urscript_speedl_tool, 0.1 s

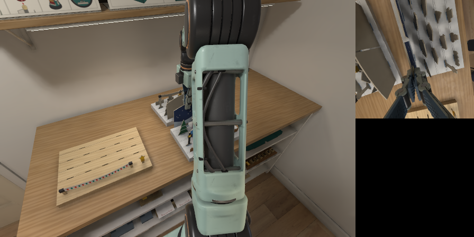R 43 459 590, 0 100 0, 46 0 -89, 2. Base. Head -27 43. Camera 636, 0 68 73, 100 0 0

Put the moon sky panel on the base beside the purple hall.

speedl(in_tool([0.027, -0.009, 0.009, 0.00, 0.00, 0.00]), a=5)
rq_move(255)
set_base([0.000, 0.000, 0.00])
set_head([0.00, 0.00])
